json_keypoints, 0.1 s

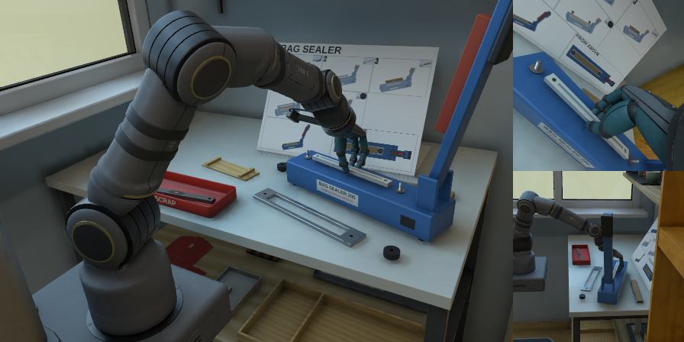R 519 -175 77, 0 0 -100, 96 -29 0, 11, tips 13 27 104, 18 51 105, 3 51 105. Base. Camera -280 -479 484, 75 50 -43, 53 -85 -7
{"arm": {"points": [519.1, -174.4, 197.0, 504.3, -170.3, 76.9, 534.2, -179.4, 77.0], "thumb": [13.1, 26.9, 104.3], "index": [18.3, 50.5, 105.3], "middle": [3.1, 51.0, 105.3]}, "base": [0.0, 0.0, 0.000]}

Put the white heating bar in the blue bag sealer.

{"arm": {"points": [519.4, -174.7, 195.8, 509.9, -172.2, 75.8, 529.1, -178.0, 75.8], "thumb": [14.2, 40.1, 100.2], "index": [17.6, 42.7, 102.5], "middle": [3.4, 46.4, 103.3]}, "base": [-0.2, 0.1, 0.000]}
